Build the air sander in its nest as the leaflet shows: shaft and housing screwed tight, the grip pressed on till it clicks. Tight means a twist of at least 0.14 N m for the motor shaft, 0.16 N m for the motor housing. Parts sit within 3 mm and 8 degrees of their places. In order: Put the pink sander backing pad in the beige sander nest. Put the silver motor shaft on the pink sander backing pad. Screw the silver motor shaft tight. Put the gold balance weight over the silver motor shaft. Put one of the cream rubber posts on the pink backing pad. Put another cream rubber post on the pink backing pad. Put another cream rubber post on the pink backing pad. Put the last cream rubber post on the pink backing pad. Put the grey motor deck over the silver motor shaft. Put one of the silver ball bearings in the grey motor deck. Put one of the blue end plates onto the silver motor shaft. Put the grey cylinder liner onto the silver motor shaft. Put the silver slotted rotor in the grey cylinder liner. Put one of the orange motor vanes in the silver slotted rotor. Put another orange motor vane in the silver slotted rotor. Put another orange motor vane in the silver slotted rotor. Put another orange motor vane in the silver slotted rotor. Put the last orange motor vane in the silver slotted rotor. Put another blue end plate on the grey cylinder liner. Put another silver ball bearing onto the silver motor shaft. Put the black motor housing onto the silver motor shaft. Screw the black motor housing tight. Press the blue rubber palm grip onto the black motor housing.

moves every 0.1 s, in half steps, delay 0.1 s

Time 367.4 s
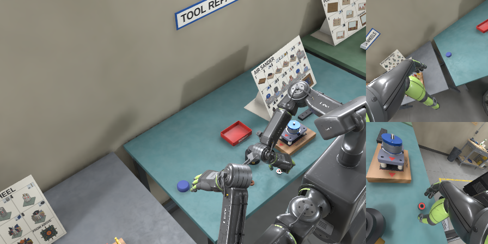C544 R577844519499598521600499509054t515512624i523582625m506581625r490540566l479539560e598764550 L501755429500600500572500431096t515512623i521394624m504394625r487393622l472396602e507756354

hold
hold
hold
hold
hold
R501498503
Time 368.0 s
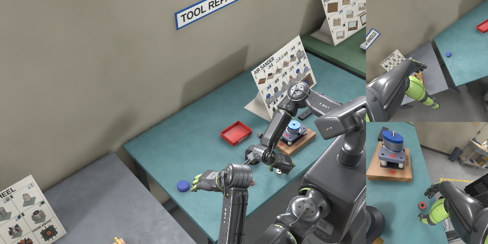C544 R577844519498598521600500510054t515512624i523582625m506581625r490540566l479539560e598764550 L501755429500600500572500431096t515512623i521394624m504394625r487393622l472396602e507756354

hold
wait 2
Rt500499500i500501500
Rt500494501i499507501m499490497
Rt500486501i496516501m498471480
Rt500480499i495517500m499466462
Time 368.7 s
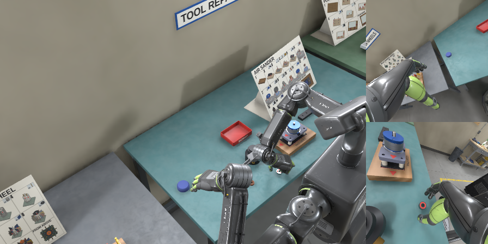C544 R577844519498598521600500510058t515505625i522590627m505567619r490540566l479539560e598764550 L501755429500600500572500431096t515512623i521394624m504394625r487393622l472396602e507756354

Rt500482497i494515497m501477457
Ri495508497m501491472
Rt500495499
Rm501499496
hold
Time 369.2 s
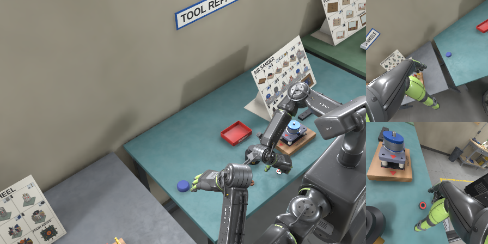C544 R577844519498598521600500510070t515487623i515602625m506543576r490540566l479539560e598764550 L501755429500600500572500431096t515512623i521394624m504394625r487393622l472396602e507756354

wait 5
Rt500515501i500490500
Rt500517500i500489500
Rt500514498i500490499
R504500499t500509493i500490488
R506514502t501511485i501488482
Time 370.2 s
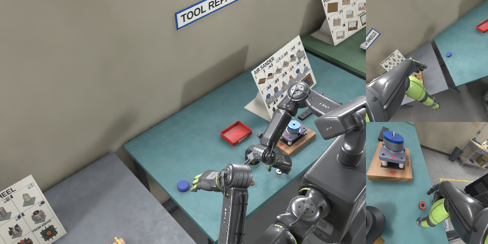C544 R577844519498598521600500510046t515505622i515589625m507543575r490540566l479539560e598764550 L501755429500600500572500431096t515512623i521394624m504394625r487393622l472396602e507756354

R507530505t501510486i501490485
R507538505t500508492i500496496
R506536502t499505498i500496499m500500499r500500499l500500499
R504522501t500502498r500501500l500499500
Rt501501498i501499498
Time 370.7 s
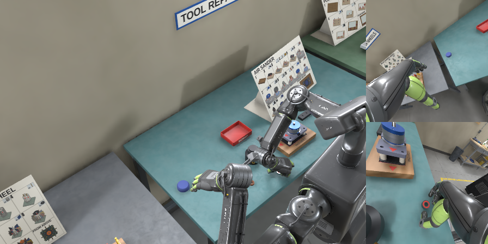C544 R578852520498598521600500510027t516518609i516576609m507543574r490540566l479539560e598768550 L501755429500600500572500431096t515512623i521394624m504394625r487393622l472396602e507756354

R502498501502500501500i500499499r500500501
Rt500503499i500496499r500499500l500501500
Rt500508498i501491497m500500497r500500497l501501498
Rt500501500i500499500m499500500r500500499l500501500
R504502501i499503501r500500501
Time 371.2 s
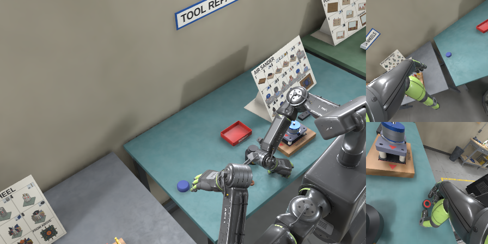C544 R578853520498598521600500510017t516523606i517568606m507543572r490540564l479539559e598769550 L501755429500600500572500431096t515512623i521394624m504394625r487393622l472396602e507756354

R504508501498500499500m500500502l500500501
R502510501
R502510501i500501500
R503498499
hold
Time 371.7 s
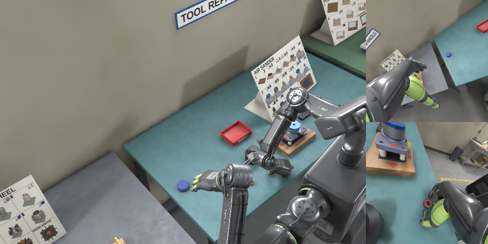C544 R578854520498598521600500510022t517521606i517573607m506543574r490540566l479539560e598770550 L501755428500600500572500431096t515512623i521394624m504394625r487393622l472396602e507756354

hold
hold
hold
hold
Rt500505500i500495500
hold
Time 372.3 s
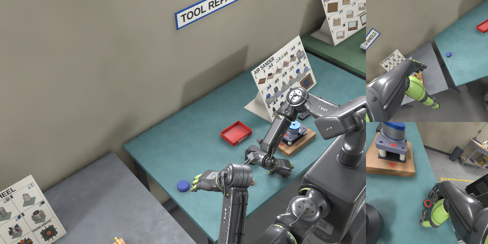C544 R578854520498598521600500510021t517521606i517572607m506543574r490540566l479539560e598770550 L501755429500600500572500431096t515512623i521394624m504394625r487393622l472396602e507756354

Ri501495500
Ri501495500
Rt501502500i501495500
Ri500495500
Rt500503500i500495500
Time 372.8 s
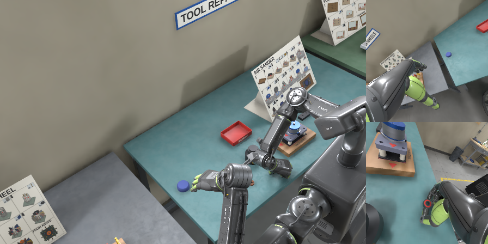C544 R578854520498598521600500510013t517526606i518565608m506543574r490540566l479539560e598770550 L501755429500600500572500431096t515512623i521394624m504394625r487393622l472396602e507756354

Rt500500499i500499500
R502500501t500502499i501498498m500500498r500501498l500500498
Rt500504499i501497498m500500497r500500497
Rt500503499m500500497r500500497l501500497
Rt500504499i500495498m500500497r500500497
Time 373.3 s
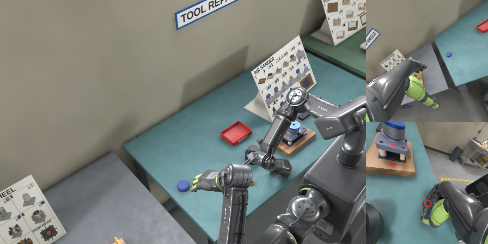C544 R578854520498598521600500510011t517528606i518564608m506543571r490540564l479539558e598770550 L501755429500600500572500431096t515512623i521394624m504394625r487393622l472396602e507756354

Rm500500497r500500497l501501498
Rm500500497r500500497l501500498
Ri501494498m500500497r500500497l500500498
R502494501
R504482501m500500497r500501497l500500498
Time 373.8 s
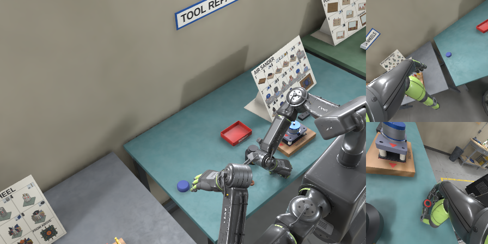C544 R578854520498598521600500510011t518528607i518564608m506543567r490540559l479540554e598770550 L501755429500600500572500431096t515512623i521394624m504394625r487393622l472396602e507756354

R506468502
R507448509m500500497l500501498
R512434519
R520430535m500501498r499501499l500501499
R526432545
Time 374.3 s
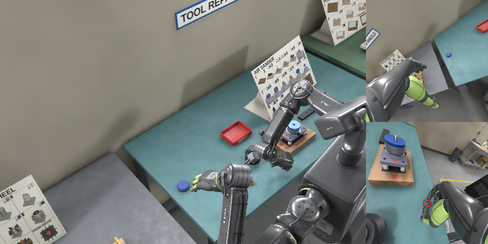C544 R580842523498598520600500510011t518528607i518564608m506544563r490541557l478541552e601763552 L501755429500600500572500431096t515512623i521394624m504394625r487393622l472396602e507756354

R532436558
R537440568m500501500r500501499l500501499
R541448576
R544456579502498501500
R543462581
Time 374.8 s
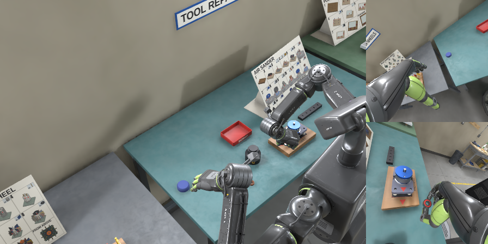C544 R590825543497598520599501510011t518528607i518564608m506545563r490542556l478542551e624749561 L501755429500600500572500431096t515512623i521394624m504394625r487393622l472396602e508756354

R545468584e577478510
R545474584e570484506
R541482581e563492503
R535494568e551498501
R529504551
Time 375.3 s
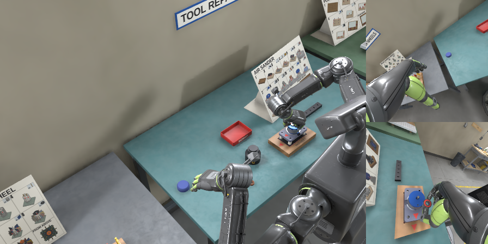C544 R600820563497598521599501511011t518528607i518564608m506545563r490542556l478542551e641746563 L501755429500600500572500431096t515512623i521394624m504394625r487393622l472396602e508756353

R517514529
R508516513
R505510504
hold
hold
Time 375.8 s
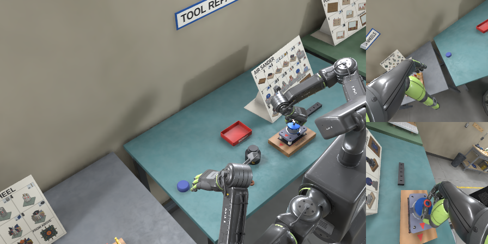C544 R603823569497598521599500511011t518528607i518564608m506545563r490542556l478542551e646747563 L501755429500600500572500431096t515512623i521394624m504394625r487393622l472396602e508756354

hold
hold
hold
R501498498
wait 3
R503502499
R501508498501500498500t498503498r500501500
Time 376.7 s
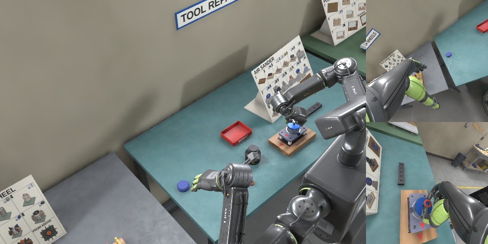C544 R603823569497598521599500511011t518528607i518564608m506545563r490542556l478542551e646747563 L501755429500600500572500431096t515512623i521394624m504394625r487393622l472396602e508756354

R500510500
R502508501
R503506499502500501500
R503504499
R503506499
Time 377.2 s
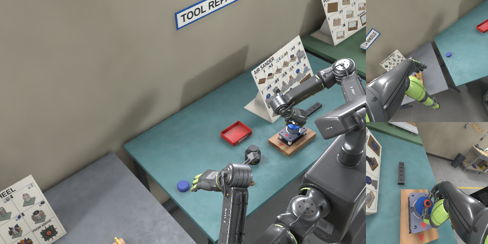C544 R602825569498598522599499511011t516528607i518565608m506545563r490543556l478542551e644749564 L501755429500600500572500431096t515512623i521394624m504394625r487393622l472396602e508756354

R503506499
R503508499
R503510499
R503508499
hold
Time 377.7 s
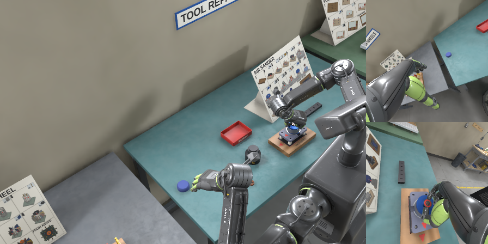C544 R602828569498598522599499511011t516528606i518565608m506545563r490543556l478542551e644750564 L501755429500600500572500431096t515512623i521394624m504394625r487393622l472396602e508756354

R503498499
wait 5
Rt500501500i500497499
Rt500501500i500499500
Rt500498500i500502500
Rt499495500i499504500
Rt499493501i499507499m500499503r500499502l500499501
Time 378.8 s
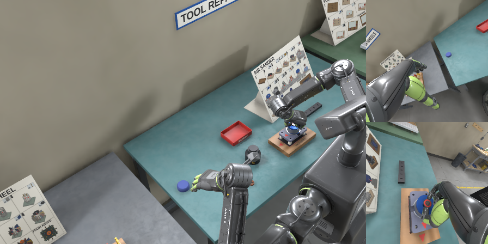C544 R602827569498598522599499511013t516527607i517566608m506545563r490543556l478542551e644750564 L501755429500600500572500431096t515512623i521394624m504394625r487393622l472396602e508756354

Rt500493501m500499506r500497504l501497503
Rt501495500r500499505l500499504
Ri500501500m500500506r500499503l500499503
Ri500499500m500500505r500500502l500501504
Rm500499505r500500502l501499504
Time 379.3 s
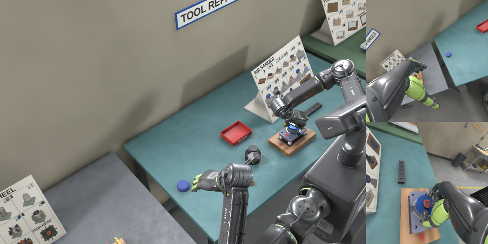C544 R603827569498598522599500511023t517520607i517572608m506544570r490541561l478540555e644750564 L501755429500600500572500431096t515512623i521394624m504394625r487393622l472396602e508756354

R503490499r500500502l501499504
R503478499t500500499r500500502
R493468495498498499500t500502500r500500502
R479466488t500503500r500500502
R459470479496498501500r500500502
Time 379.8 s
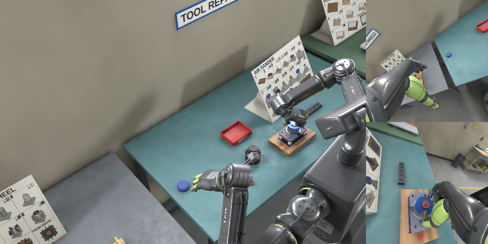C544 R602824568498598521599499511022t517520606i517571608m506543574r490541564l479539559e644748563 L501755429500600500572500431096t515512623i521394624m504394625r487393622l472396602e508756354

R436478466492496499500
R419484459490494499500r500499501e412476486
R414490455490494499500e406474479
R412494454489494500500e409490476
R411500451487492500500e409494470
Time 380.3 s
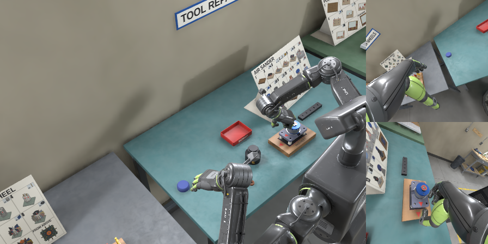C544 R581818558499599514599499516019t517522606i517571608m506543574r490540566l479539560e621743559 L501755429500600500572500431096t515512623i521394624m504394625r487393622l472396602e508756354

R412504454487492500500e407494463
R412508456487492500500e410506460
R417514458488492498500
R429520462492494499500
R446524472494496500500
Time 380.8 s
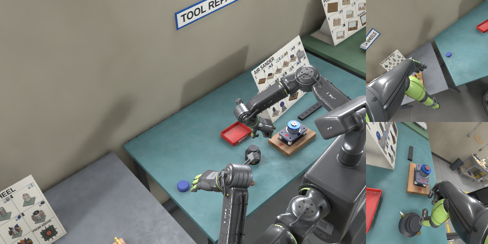C544 R557821545500600502597499523019t517522606i517571608m506543574r490540566l479539560e598746549 L501755428500600500572500431096t515512623i521394624m504394625r487393622l472396602e508756354

R468526482
R486520491
hold
R502500501499500502500
hold
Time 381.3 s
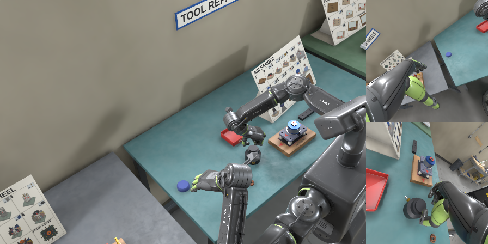C544 R550826542500600500597500524019t517522606i517571608m506543574r490540566l479539560e593750546 L501755429500600500572500431096t515512623i521394624m504394625r487393622l472396602e507756354

hold
hold
hold
R506498502
hold
hold
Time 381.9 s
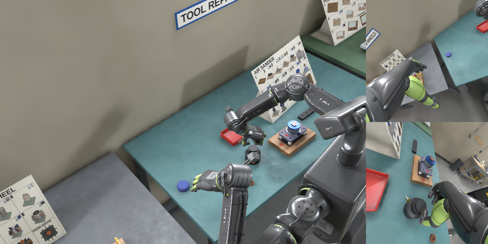C544 R550826542500600500597500524019t517522606i517571608m506543574r490540566l479539560e594750546 L501755429500600500572500431096t515512623i521394624m504394625r487393622l472396602e508756354

hold
Rt500499501i500501502m500500501
Rt501495509i500508511m499501512
Rt501483516i502521517m498510532
Rt501473515i503529513m499538546
Rt497472507i505524504m501559536
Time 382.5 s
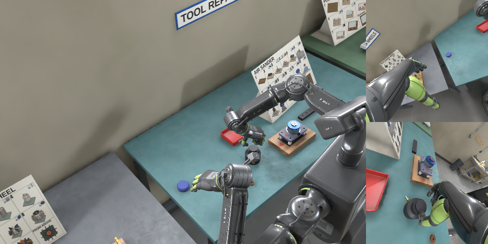C544 R550826542500600500597500524041t518511620i517588623m505547598r490540566l479539560e594750546 L501755429500600500572500431096t515512623i521394624m504394625r487393622l472396602e508756354

Rt499483501i506511499m502544518
Rt498494499i504504499m502525501
Rt499498499m500511499
hold
hold
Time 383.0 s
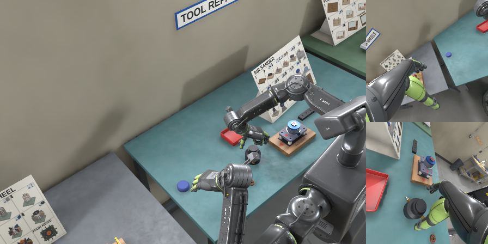C544 R550826542500600500597500524096t515489623i523606624m506605625r490540566l479539560e594750546 L501755429500600500572500431096t515512623i521394624m504394625r487393622l472396602e508756354

hold
Rt500499500
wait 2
R504510501t500511501i500488501m500491500
R504520501t500516501i500484501m500487500
R504530501t500509501m500487500
R502536501t500506500m500494500
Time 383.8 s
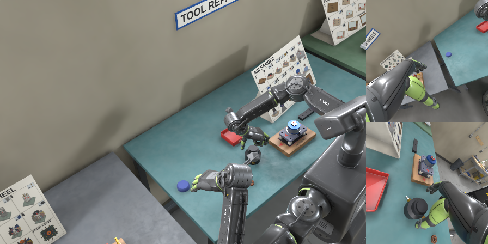C544 R551829542500600500597500524084t515497624i523595625m506598625r490540566l479539560e593751546 L501755429500600500572500431096t515512623i521394624m504394625r487393622l472396602e508756354

R503534499t500504500i500498500m500499500
R503524499t500509500i500497500m500498500r500501499l500500499
R502512501t500501500i500500501r500501500l501500500
Ri500501500l501500500
Rr500500501l500500501
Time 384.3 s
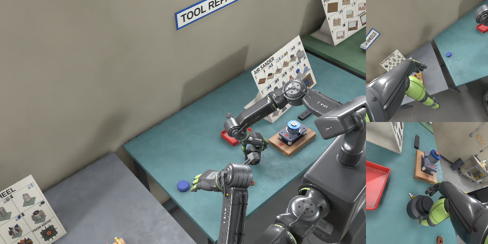C544 R550836542500600500597500524070t515505624i523590626m506590625r490541566l479539559e592756546 L501755429500600500572500431096t515512623i521394624m504394625r487393622l472396602e508756354

hold
Rt500506500i500494500m500495500
hold
Rt500506500i500494500m500495500
Rt500505500i500495500m500495500
R504498499t500505500i500495500m500495500
